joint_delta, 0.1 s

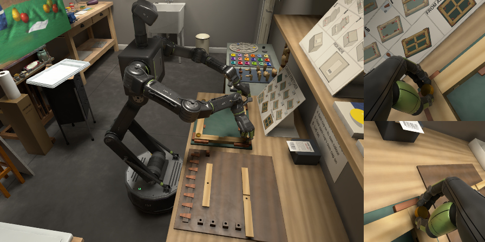R joints 71 21 -86 69 37 -86 101, 618 -179 55, 1 0 -100, 67 -74 1, 18, tips 14 30 124, 25 61 125, 6 64 125, -9 40 59, -21 40 54. L joints 61 36 -72 83 40 -60 47, 605 179 55, 0 1 -100, -100 9 0, 18, tips 15 -32 124, 24 -65 126, 6 -66 125, -10 -40 59, -21 -40 54. Torso joints 442. Base. Camera 470 -1186 926, -16 77 -61, 98 18 -3

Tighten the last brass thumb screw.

R495417528370508413612485t504519493i497489496m500490496r500501498l500501499 L521528474459687615215485t502482494i498511497m500511497r500499498l500499499 T501 B500500500
